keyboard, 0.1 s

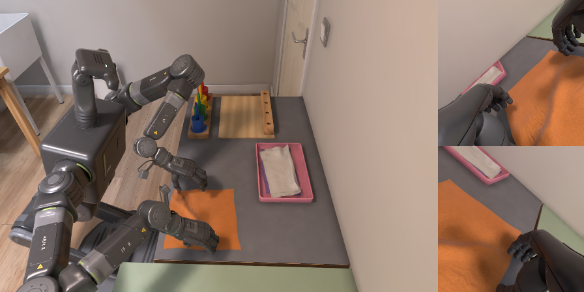R -92 861 509, 1 100 3, 100 -1 5, 53, tips 15 13 125, 21 81 126, 4 81 125, -13 81 122, -28 84 109. L -131 837 712, 19 98 -2, -97 19 14, 77, tips 15 -1 124, 21 -92 125, 4 -92 125, -13 -93 122, -27 -93 108. Base. Camera 891, -2 67 74, 100 4 0

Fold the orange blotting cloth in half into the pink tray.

L> x1
